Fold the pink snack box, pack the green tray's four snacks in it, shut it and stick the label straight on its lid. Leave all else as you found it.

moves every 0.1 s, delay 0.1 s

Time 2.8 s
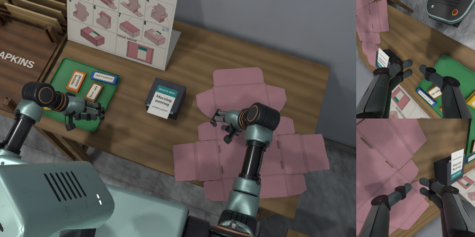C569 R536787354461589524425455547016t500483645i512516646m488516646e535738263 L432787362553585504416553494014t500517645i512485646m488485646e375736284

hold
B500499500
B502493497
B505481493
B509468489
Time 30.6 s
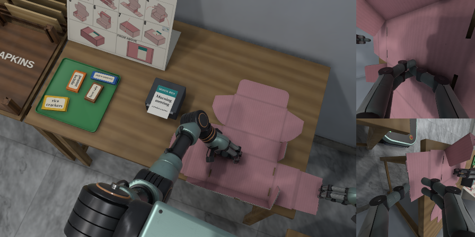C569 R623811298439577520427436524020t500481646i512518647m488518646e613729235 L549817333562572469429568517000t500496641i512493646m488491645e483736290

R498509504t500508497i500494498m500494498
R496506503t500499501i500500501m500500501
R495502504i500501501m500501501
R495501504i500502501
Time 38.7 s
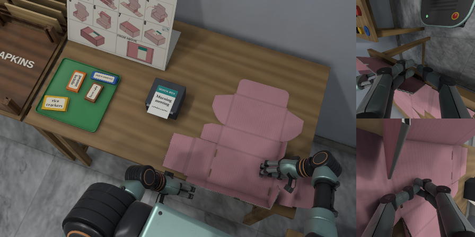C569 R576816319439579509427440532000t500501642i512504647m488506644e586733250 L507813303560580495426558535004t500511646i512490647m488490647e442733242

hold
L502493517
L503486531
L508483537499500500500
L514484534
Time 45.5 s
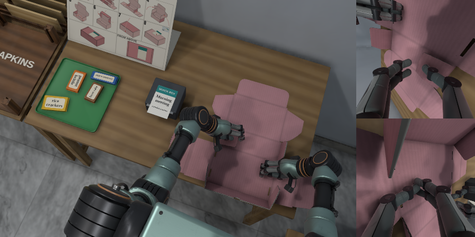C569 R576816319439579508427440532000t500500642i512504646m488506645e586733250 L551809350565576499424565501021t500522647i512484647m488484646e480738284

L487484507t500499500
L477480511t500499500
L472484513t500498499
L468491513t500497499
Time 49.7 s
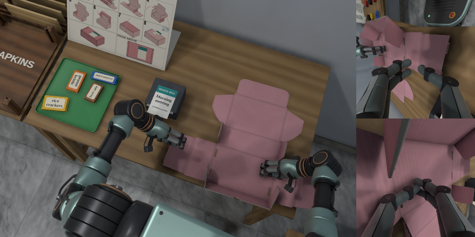C569 R576816319439579508427440532000t500501642i512504646m488507645e586733250 L498797341560577480427564524012t500513644i512483646m488483647e437734281

L477523510t500507501
L487527507t500505501
L496526505
L502516503
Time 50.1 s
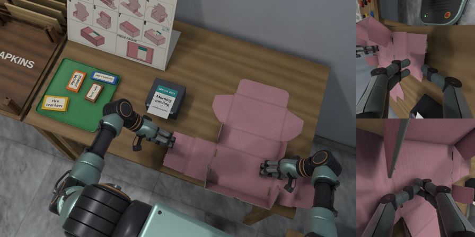C569 R576816319439579508426440532000t500500642i512504646m488506645e586733250 L490807343561576480427565524022t500520645i512481647m488481647e437733285

L502507502
hold
hold
hold
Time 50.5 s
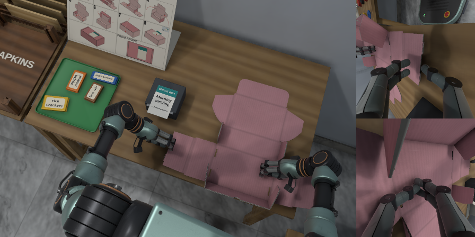C569 R576816319439579508427440532000t500500642i512504646m488506645e586733250 L490809343561577480427564524022t500520645i512481647m488481647e437733285

hold
L502509503
L504516502
L508514501499500499500
L512506500499500498500
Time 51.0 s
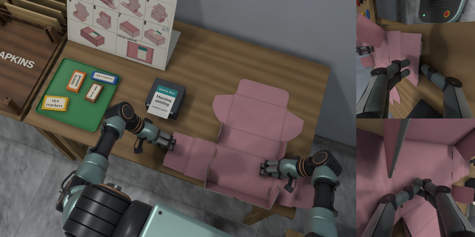C569 R576816319439579508426440532000t500500642i512504646m488506645e586733250 L490812343561577480427564524022t500520645i512481647m488481647e439734285

L518501498499500497500
L525499495498500496500
L528496494498500497500
L528492494499500498500
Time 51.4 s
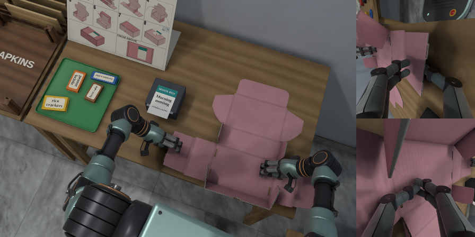C569 R576816319439579508426440532000t500500642i512504646m488506645e586733250 L497812341564574479430568523022t500520645i512481647m488481647e443735285

L526485495501500502500
L526479495502500507500
L526475495502500511500t500499500
L527474494503501513500t500498500
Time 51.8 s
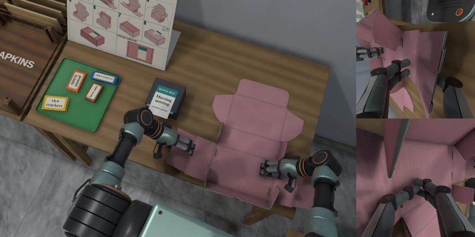C569 R576816319439579508426440532000t500500642i512504646m488506645e586733250 L508806337562576480428565524024t500522646i512481647m488481647e447737279

L529474494504501515500
L529474495505500516500t500497500
L520471498503499511500
L505471502500500503500i500503500m500503500
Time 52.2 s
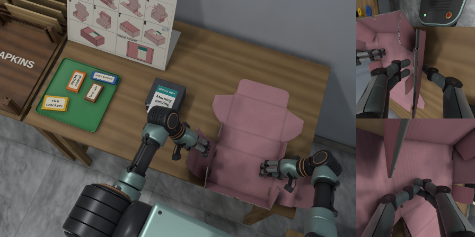C569 R576816319439579508426440532000t500500642i512504646m488506645e586733250 L519795334545588485416547528024t500522646i512481647m488481647e460741271

L484479509498501496500t500492497i500505498m500505498
L465489515496500491500t500485494i500511496m500510497
L453498518495500489500t500480491i500514494m500514495
L453501522496500489500t500486493i500510496m500510496
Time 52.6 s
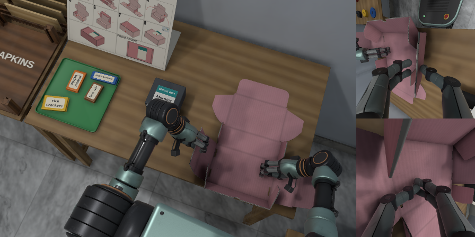C569 R576816319439579508427440532000t500501642i512504646m488506645e586733250 L511785336549586484418551527006t500511642i512488644m488488644e444737277

L483497529498500496500t500497498i500503499m500503499
L519493535500500503500t500510505i500492503m500492503
R498517498 L542495536501500507500t500517506i500487504m500487504
L547501533499500509500t500515506i500488504m500488504
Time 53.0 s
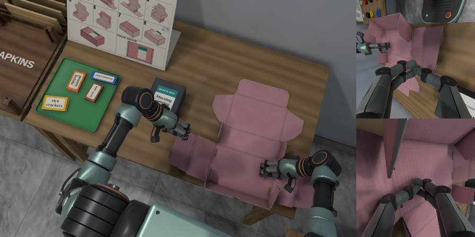C569 R576816319440579508426441532000t500500642i512504646m488506645e586733250 L505783346553583482421556526000t500506640i512492643m488492643e442735285

L547512524495501509500i500492502
L547521517493502508500t500504501
L545527511492502507500
L542526509492501507500m500499500
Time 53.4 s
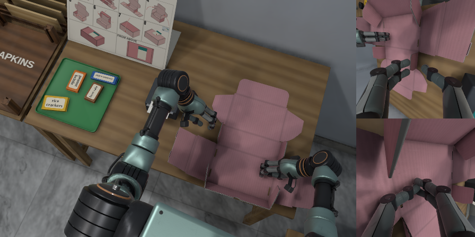C569 R576816319439579508427440532000t500500642i512504646m488506645e586733250 L527788355542588475415547524023t500521646i512480646m488481647e475734299

L529518506495500505500
L512508504498500502500
hold
hold
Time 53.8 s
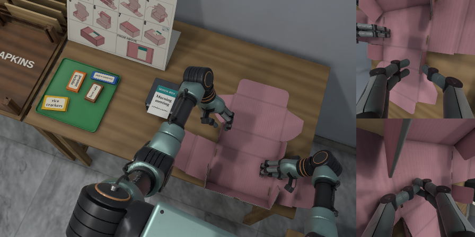C569 R576816319439579508427440532000t500501642i512504646m488507645e585733250 L537794356536588470413544522024t500521645i512480646m488480647e483730304

hold
hold
hold
L499502502
hold
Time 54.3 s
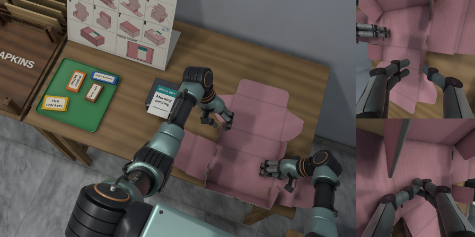C569 R576816319439579508427440532000t500501642i512504646m488507645e586733250 L536794356537588470413544522024t500521645i512480646m488480647e483730303

hold
hold
L501511501
L502521499500500501500
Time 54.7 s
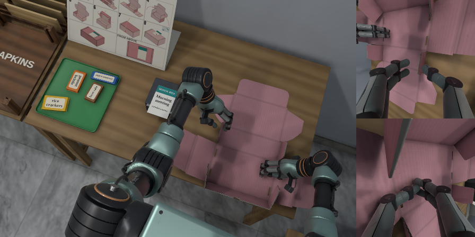C569 R576816319439579508427440532000t500501642i512504646m488507645e586733250 L536795356537588470413544522024t500521645i512480646m488480647e483730303

L502527497
L502524498t500496500i500504500m500505500
L502516500t500495500i500505500m500506500
Lm500506500
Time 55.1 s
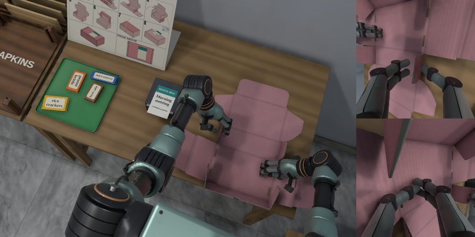C569 R576816319439579508427440532000t500501642i512504646m488507645e586733250 L536804354536588470413543522021t500519645i512482646m488482647e484730303

Lt500495500i500505500m500506499
L500501502t500495500i500505500m500506499
Lt500495500i500505500m500506500
Lt500495500i500505500
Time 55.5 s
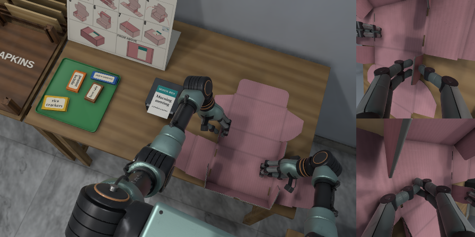C569 R576816319439579508427440532000t500501642i512504646m488507645e586733250 L536804354536588470413543522006t500513645i512488647m488490646e484730303

Lt500495500i500505500m500505500
Lt500495500i500505500m500505500
Lt500501500i500505500m500501500
Lt500493497i500505498m500506497
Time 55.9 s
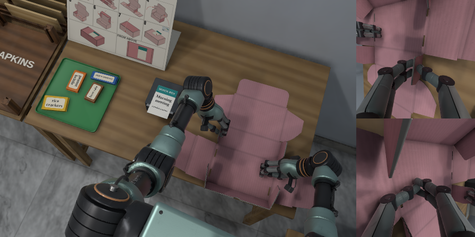C569 R576816319439579508427440532000t500501642i512504646m488507645e586733250 L536804354536588470413543522001t500510646i512492647m488492648e484730303

Lt500481490i500513493m500515492
Lt500471482i500520488m500522488
Lt500470480i500522487m500524486
L501501502501500500500
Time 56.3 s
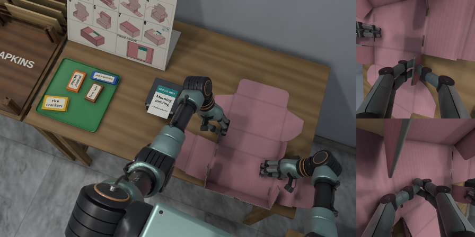C569 R576816319439579508427440532000t500501642i512504646m488507645e586733250 L536804354536588470412543522000t500508645i512494646m488494646e484730303

L501499498507500498500i500522487
L501498494513500495500
L500498490517500494500
L499498489518500494500
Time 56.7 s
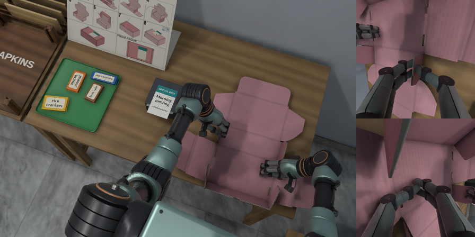C569 R576816319439579508427440532000t500501642i512504646m488507645e586733250 L536803352541590485415543530000t500507644i512493646m488494646e480736290

L499500489518500494500
L500501489517500494500
L499502488517500494500
L498504488518500494500
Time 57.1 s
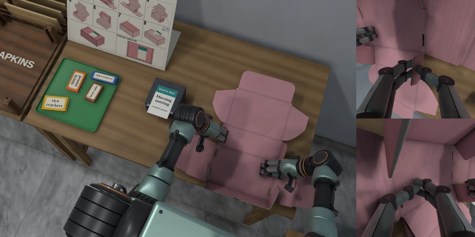C569 R576816319439579508427440532000t500501642i512504646m488507645e586733250 L535803347548587509418541541000t500507644i512493646m488493646e474741272

L498505488518500494500
L498506488517501494500
L497508488517501494500t500473483i500524487m500525486
R497514498 L497509489517500494500
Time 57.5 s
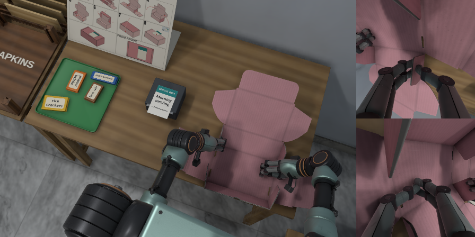C569 R576816319439579508427440532000t500501642i512504646m488507645e586733250 L534803344555579528422537550000t500507644i512493646m488493646e471741259

R497499497 L497510490516500494500
R498482496 L498510491515501495500
R501469494t500498501i500497499m500495499 L498510492511501497500
R507465493t500498501i500499500m500499499 L498509493505500499500
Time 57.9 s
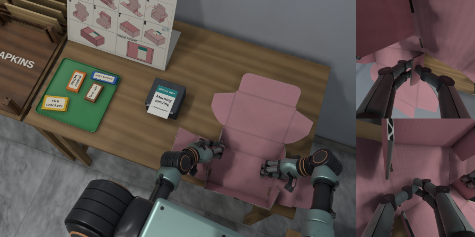C569 R575811319440580507426442534000t500497644i512503646m488503647e583735247 L533804341561565545424531558000t500506643i512492646m488493647e467739247

R510468490501500499500t500490502i500509501m500509500
R513470491503500497500i500508500m500508500
R514470491504500496500t500490501i500510500m500510500
R515469491506499495500i500505500m500505500
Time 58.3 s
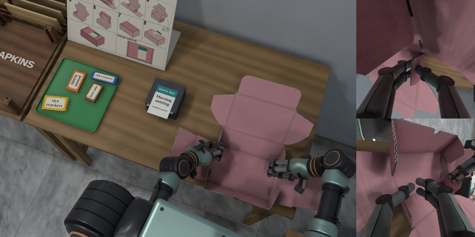C569 R580798315443582509424444533004t500489645i512509646m488509646e582738239 L533805340561563547424529558000t500506643i512492646m488493647e466739245

R515475499503498494500t500493500i500508500m500508500 Lt500474485i500525486m500526485
R516483511496496494500t500493500i500508500m500508500
R513494521491495496500
R509503523489496498500
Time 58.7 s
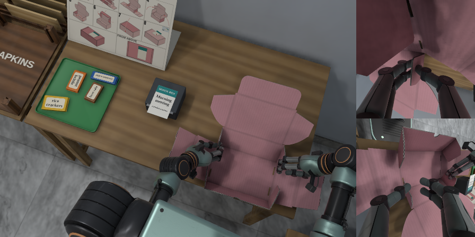C569 R587788316450586507419450530020t500481645i512518646m488518646e583738238 L533805340561563548424529558000t500506644i512492646m488493647e467739245

R505508521489496498500
R504508519489496498500
R505508519489497499500
R504506515492498499500
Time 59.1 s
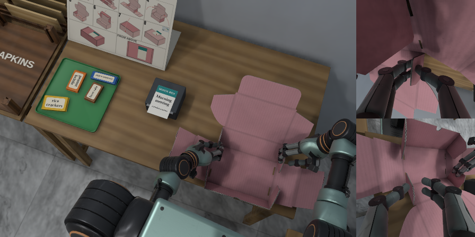C569 R590792326451586487416457533024t500479645i512520647m488520646e589726261 L533804340561563547424529558000t500506644i512492646m488493647e467738245

hold
hold
R499500499
R499500500500500500500
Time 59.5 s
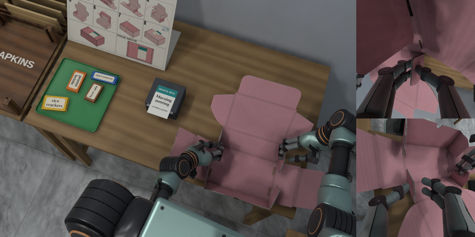C569 R590793327452586485415459534024t500479645i512520647m488520646e591723265 L533804340561563547424529558000t500506644i512492646m488493647e466738245

hold
hold
R499510496500499500500
R498521493 Lt500475485i500526485m500527484
